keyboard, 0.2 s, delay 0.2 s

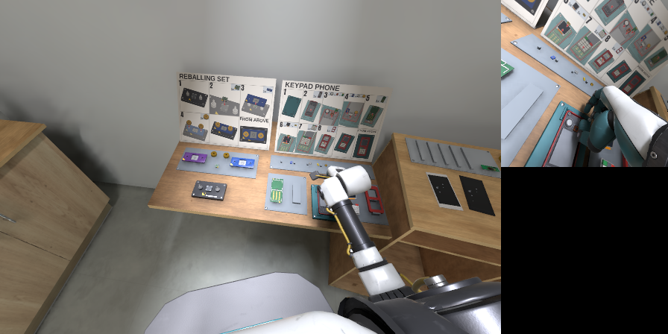R 292 677 444, 0 100 0, 19 0 98, 6, tips 17 32 106, 18 62 108, 7 43 74, -10 40 66, -22 40 59. Base. Camera 701, 0 78 63, 100 0 0

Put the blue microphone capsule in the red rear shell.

> a33 w41 e4 z3
